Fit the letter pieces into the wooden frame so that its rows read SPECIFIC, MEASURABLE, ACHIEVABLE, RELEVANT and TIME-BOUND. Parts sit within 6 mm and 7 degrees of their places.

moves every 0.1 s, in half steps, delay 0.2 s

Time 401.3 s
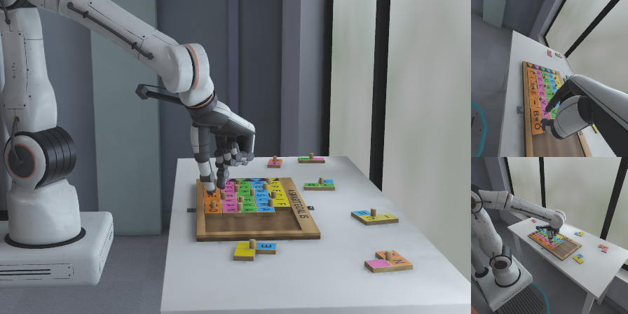C512 R490593611501600502552498586007t521546677i523587678m508560603r486557594l469556583e389490616

R610500488500552498500
R616498488498554496500
R618498488498556496500
R616496490498554496500
R606498490498550496500i499500500
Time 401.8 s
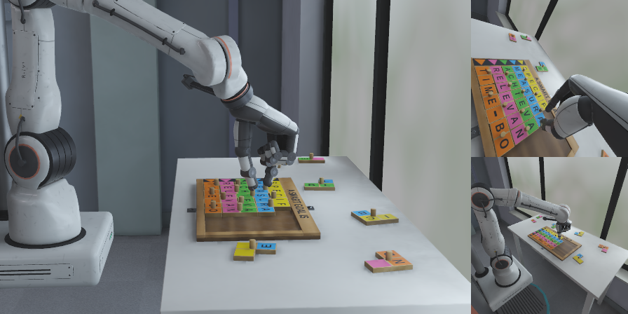C512 R515592608498600501582501558007t521546677i523587678m508561605r486557594l470555584e400490612

R600496490498548494500
R596496492498546494500
R590496492498542496500
R590500492498542496500
R590504490498542496500
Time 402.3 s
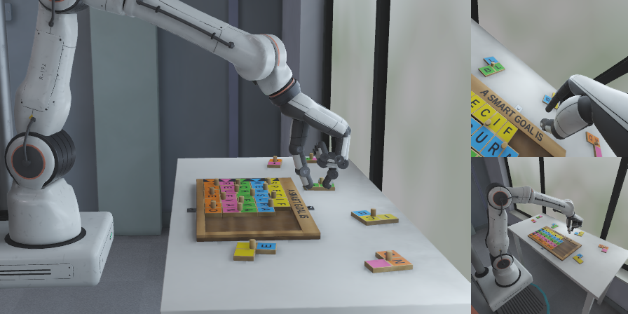C512 R544591605498600501599502514007t521546677i522587678m509561605r486557594l470555584e417492610

R580512492498538496500
R570518492498534498500
R548520494496524498500
R528520496496512496500
R510516498498504496500
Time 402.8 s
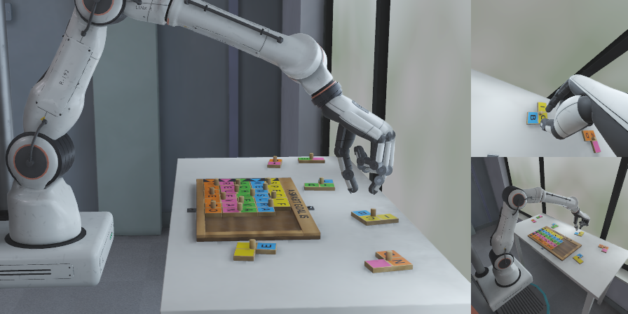C512 R567594603498600501598502478007t521546677i522587678m509561605r486557594l470555584e435499610

R502510498
hold
hold
Ri501500500
Rm499500500
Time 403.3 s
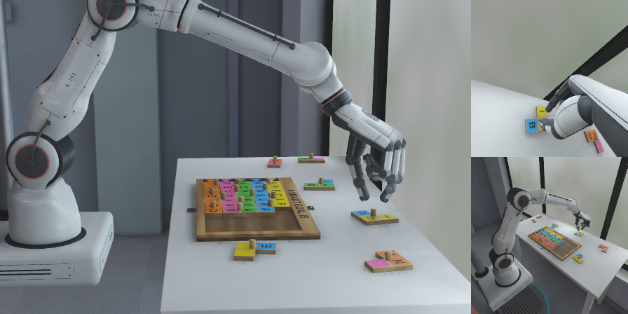C512 R571598602499600500596501473007t521546677i522587678m509561605r486557594l470555584e439501611

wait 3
R496498498
hold
hold
R498508500
R498516502
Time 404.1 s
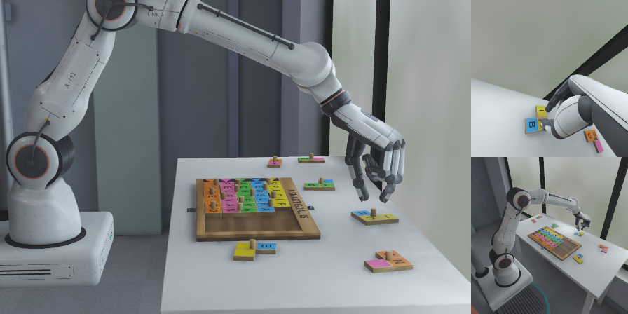C512 R571598602500600500596500473007t521546677i523587678m508561605r486557594l470555584e439501611

R498524502500502502500
R498524500
R498520500500500500500
R498512500t500503500i500497500
Rt500505500i500495500
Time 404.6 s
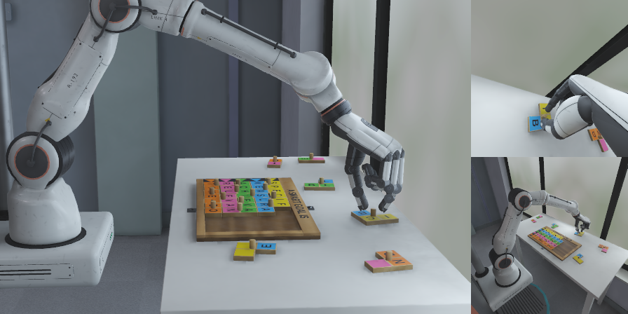C512 R571603602499600500596501472007t521546677i523587678m508561605r486557594l470555584e441502611

Rt500505500i501495500
Rt500505500i501495500
Rt500505500i501495500
Rt500502500i500497500
Rt500503498i499496498m500500499r500500499l500500499
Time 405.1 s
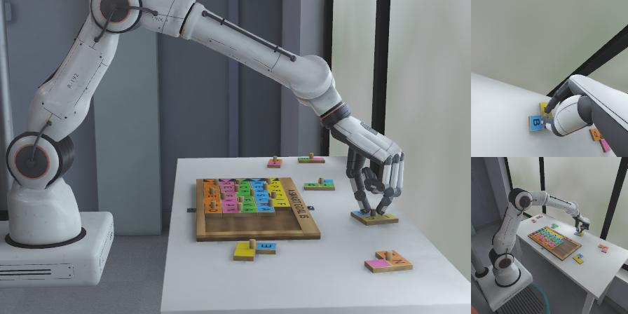C512 R571605602499600500596501472000t521551677i524581679m508561605r486557594l470555584e441502611

Rt501506497i500494497m501500496r500500496l500500496
Rm501500495l501500496
R498486500t501508498i500494498m501500495r500500496l501501496
R498472500m501500495r500500496l501501496
R498456500m500500496r500500496
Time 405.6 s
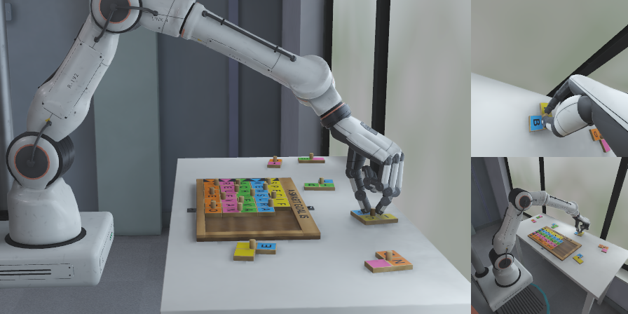C512 R571605602499600500596501472000t521552676i524580678m509562601r486557590l470556581e441502611

R494450500500496500500t500506499m500500496r500501496l500501497
R484452498500488500500i501493498m500500496r500501496l500501497
R472460498500478500500
R458474498500468500500t501507498m500501496r499501497l500501498
R448490500502460500500
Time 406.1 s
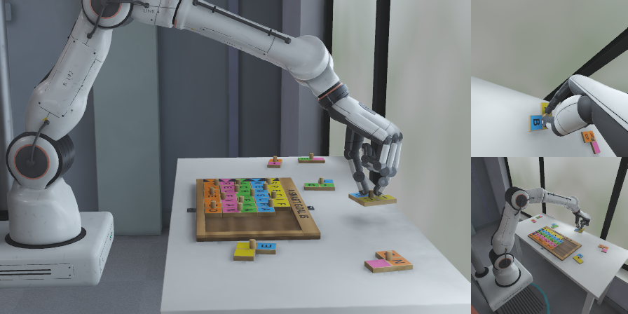C512 R568593602499600499598501478000t521552677i523580678m509562595r486558584l470557576e437500611

R446498498502458500500
R446498498502458500500r500502499
R444500498502456502500
R440500498502454502500
R438500498502450500500
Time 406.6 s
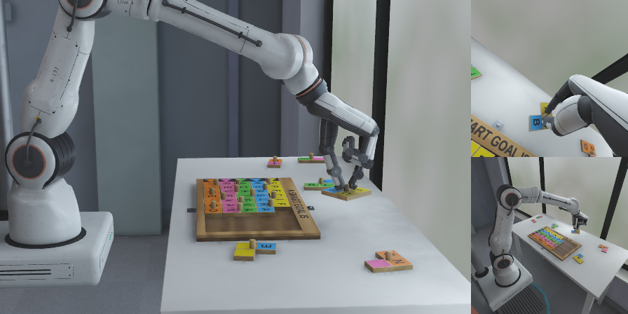C512 R555591602500600499599500515000t521552677i523580678m509563592r486559582l469558574e426495608

R432500498502446502500
R424500498502442502500
R420500498502438502500
R420504498502438504500
R432510498502446504500
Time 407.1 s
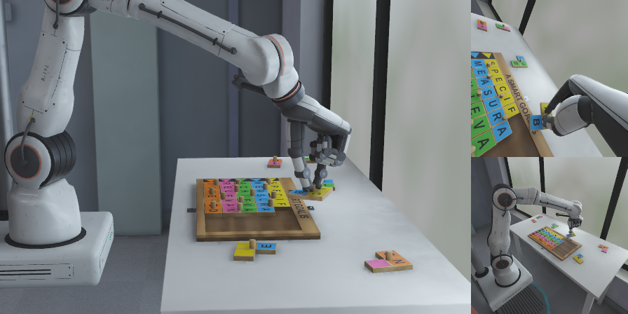C512 R537591602501600499579500562000t521552677i523580678m509563592r486560582l469558574e419493606

R446518498502456504500
R466522500500472506500
R482524500500486506500t500507498
R492522500
R496518498
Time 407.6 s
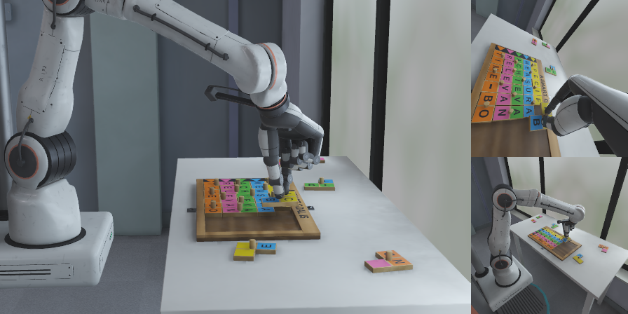C512 R523595602501600499549500587000t521552677i523580678m509563592r486560582l469558574e419493604

R498512500
R498506500
hold
hold
hold
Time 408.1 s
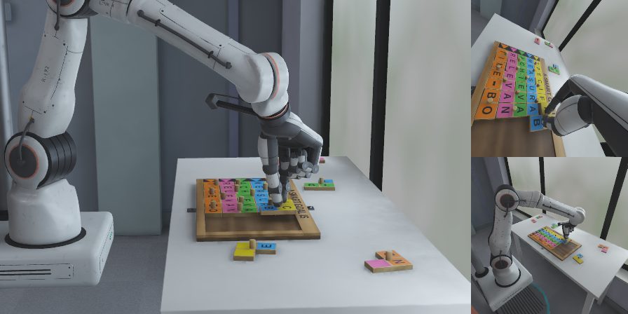C512 R522599602499600500548501588000t520552677i523580678m509563592r486560582l469558574e422494603

R498502502498500500500
R500506504494500502500
R500508502
R498506502
R496504502
R494500502
R496502502
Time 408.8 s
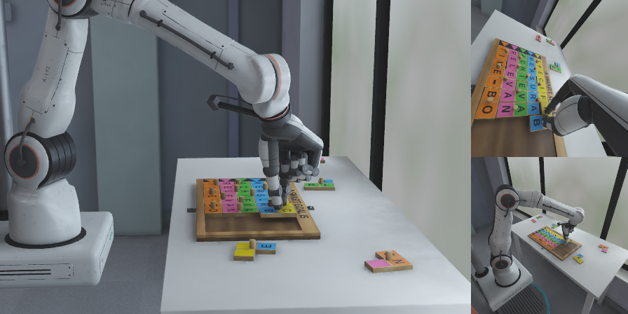C512 R522601602498600497548504588000t520552677i523580678m509563592r486560582l469558574e422494604

R498504500
R500506500
R500504500
R500502502
R500502502
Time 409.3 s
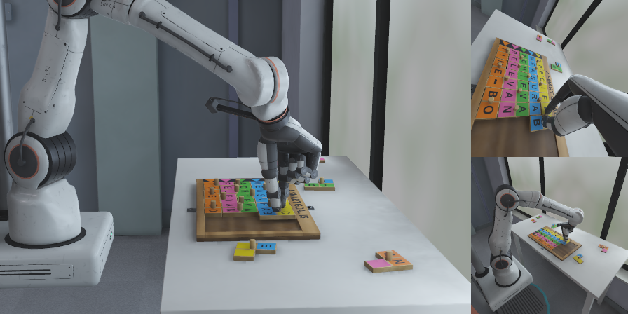C512 R522602602498600497548503588000t520552677i523580678m509563592r486560582l469558574e422494604

R498500500
hold
hold
Rt499507498
Rt499505499i501495499
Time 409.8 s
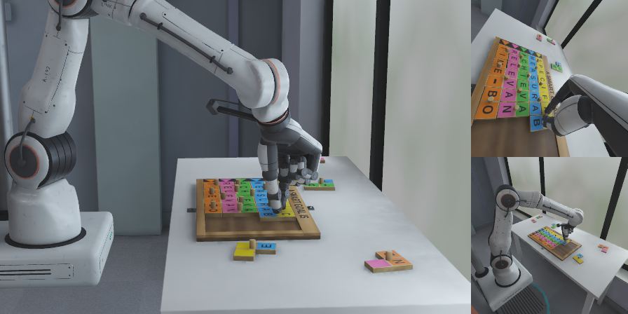C512 R522602603498600497548503588000t520552677i523580678m509563592r486560582l469558574e422494604

Rt500502500i500498500
Rt501499500i500501500
Rt501499500
Rt501498499i500502499
Rt500498500i499503500
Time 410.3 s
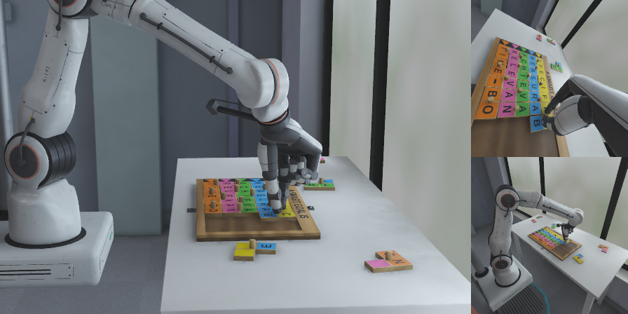C512 R522602603498600497548503588000t520551677i523581679m509563592r486560582l469558574e422494604

Rt500495500i499506500m500500502r500499502l500499502
Rm500501505r500500504l500500504
Rt501497500m500501506r500499505l500499505
Rm500499510r500500505l500499505
Rm500497506r499500505l500499503
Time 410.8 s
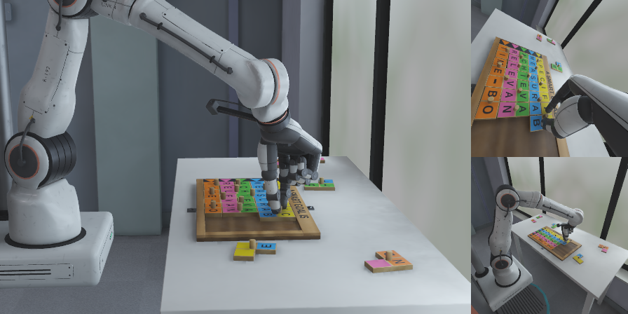C512 R522602603498600497548503588007t520546677i522586678m509563594r486559584l469558576e422494604

R498490500m500498505r500500503l500500502
R498478500m499500503r500500503l501500502
R500464500l501500502
R500458504r500499502
R504460516500502500500m500500501r500499502l500499502
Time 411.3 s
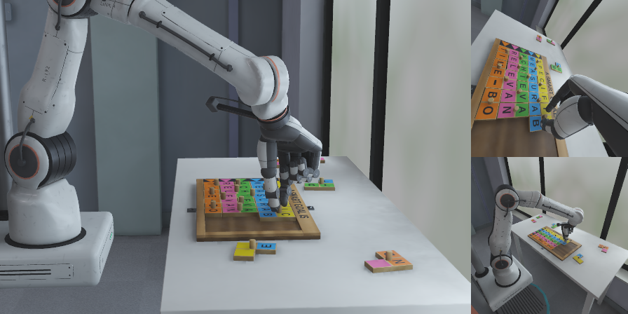C512 R522600603498600497548503588008t521546677i522587678m509561604r486559590l469557581e421494604

R512468530500504500500
R524480554502506500500r500499502l501499501
R534490576502510500500
R540498592500512500500
R544498604502514498500
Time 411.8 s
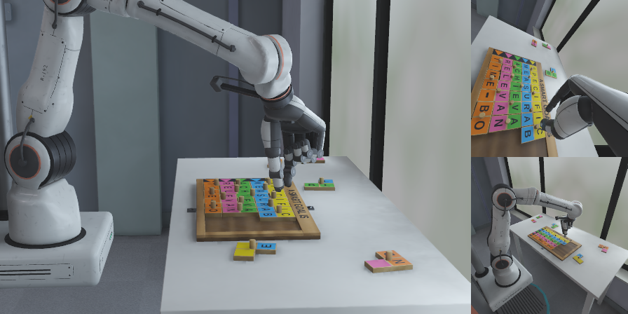C512 R525592609498600498551503586008t521546677i522587678m509562606r486558593l469556584e419493606

R544498606502514496500m499500500
R544498606502514496500
R546498606502514496500
R544498604504514496500i501500500
R546500604504514496500
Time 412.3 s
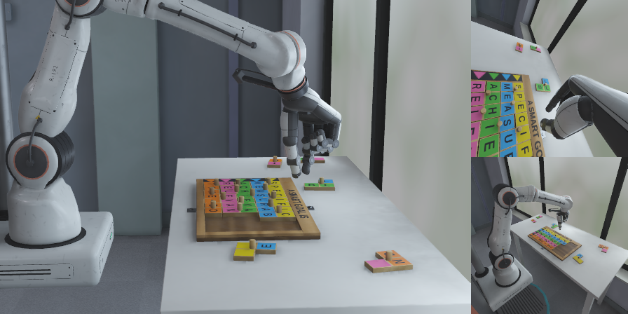C512 R537591637497600498561504579008t521546677i522587678m508562606r486557594l470556584e424494612

R542506598502512496500
R536514584502510496500
R528518564502510494500
R516520538
R506518518
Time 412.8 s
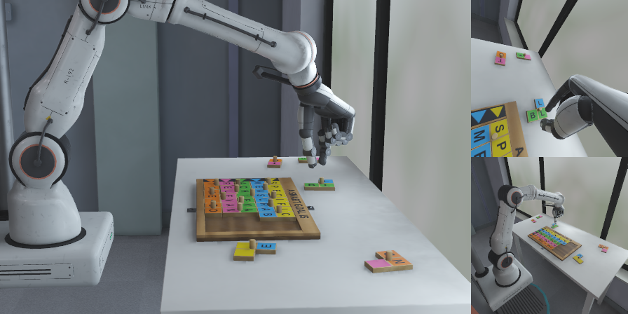C512 R549593663497600498570503572008t521546677i523587678m508562606r486557594l470556584e433498619

R502514506
R500508500
hold
R498500498502502500500
Rm499500500
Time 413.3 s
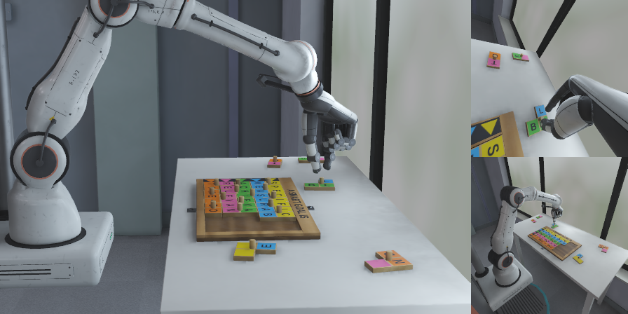C512 R552598669499600499572501570008t521546677i523587678m508562606r486557594l470556584e436500621

hold
hold
R500506498m499500500
R500514496
R498522496i501500500
R498522498
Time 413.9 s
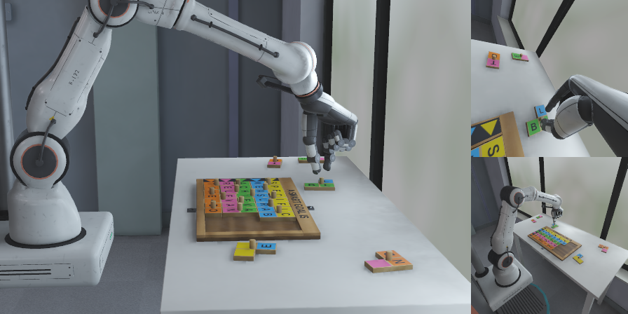C512 R552599669499600500572501569008t521546677i523587678m507562606r486557594l470556584e436500621

R498518498
R498512498t500503500i500498500
Rt500505500i501496500
Rt500505500m499500500
R500498500t500505500i501496500
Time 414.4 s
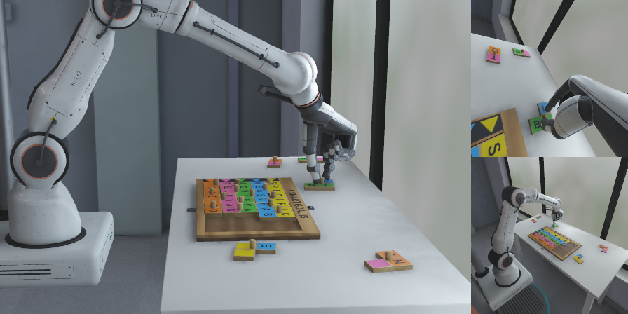C512 R552604669499600500572501569007t521546677i525586678m507562606r486557594l470556584e438501622

Rt500505500i500496500
Rt500505500i500496500
Rt500501499i499499499m501500500
Rt501505498i500496498m501500497r500500497l500500499
R498496498t501506498i500495498m502499495r500500496l501500496
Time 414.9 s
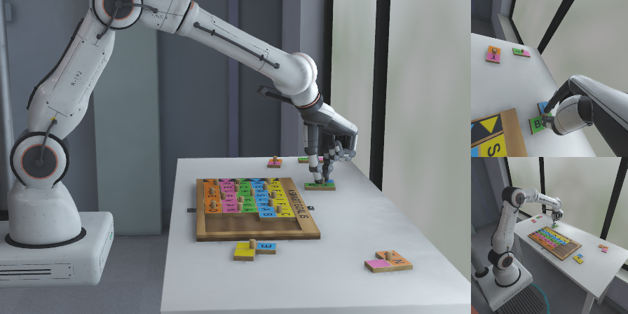C512 R552604669499600500572501569000t521552677i526581679m506562606r486557594l470556584e438501622

R498486498i500495498r500500496
R498474498i499495498m501500495r500500496l501501496
R496458496m501500495r500500496l501501496
R494450492500502500500r500500496
R486450478500512500500i500495499m501500496r500501496l500501497
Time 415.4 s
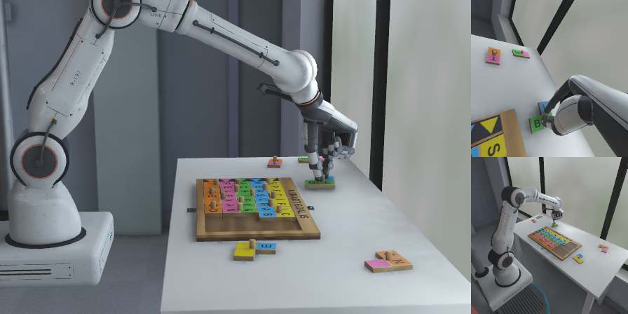C512 R552602669499600500572501569000t521553677i525581678m508561601r486557590l470556580e437500622

R476462460500522500500t500506498m501500496r499501496l500501497
R464476436500534500500
R454490416500544500500m500501497r499501497l500501498
R448498404500548500500
R444500400498552502500
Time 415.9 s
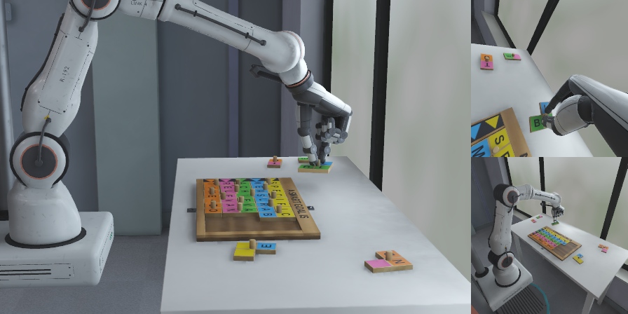C512 R547591660500600500583500556000t521553676i523581678m509562594r486558583l470558575e425495618

R444500398498554502500m500501499r500502499
R444500398496554502500
R442500396496554502500
R442500396496556502500
R444500396496556502500
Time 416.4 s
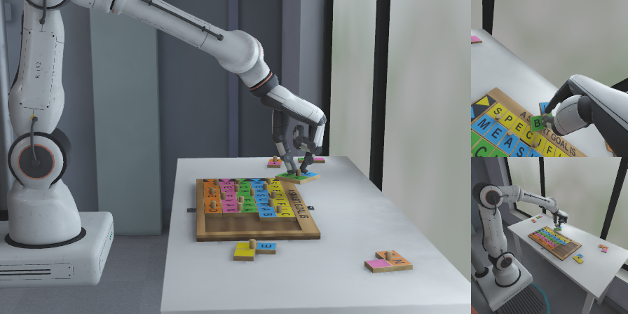C512 R532591634500600502599500511000t521553676i523581678m509564592r486560581l469558574e403490613

R446500396496554502500
R446500398496554504500
R448504404496552504500t499505498i500494498
R454510416496544504500
R464516436496534502500
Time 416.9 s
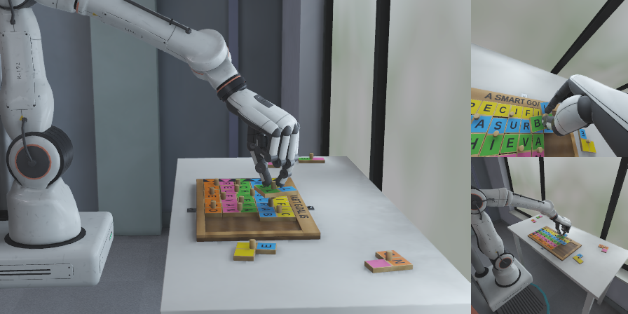C512 R517591606501600502592500460000t521553676i523581678m509564592r486560581l469558574e387490613

R480522462496520502500
R490522482496510502500
R496522492
R498518498
R500512500498500502500
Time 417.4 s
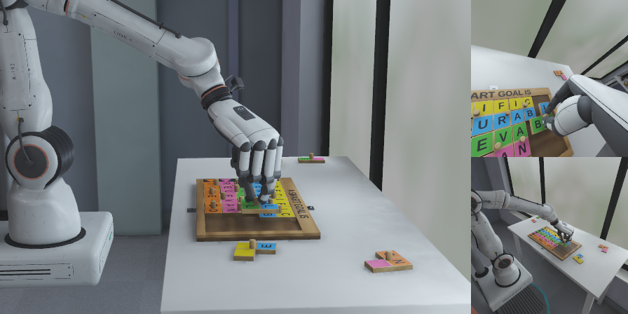C512 R509595592501600501578500437000t519553676i523581678m509564592r486560581l469558574e385491613

R500506500
hold
hold
hold
R500500500502498498500
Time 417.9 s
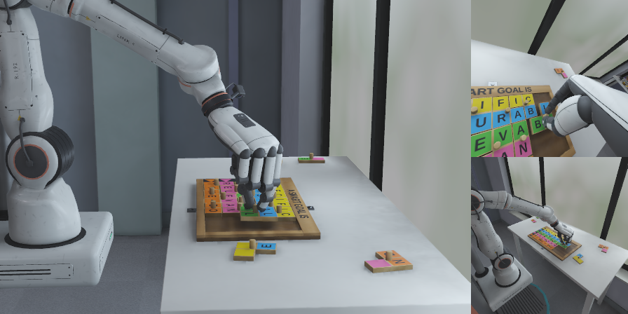C512 R509599591499600500578500437000t519553676i523581678m509564592r486560581l469558574e387491613

R502500502502494498500
R502502502502494498500
R500502502502496498500
R498504500
R498506500
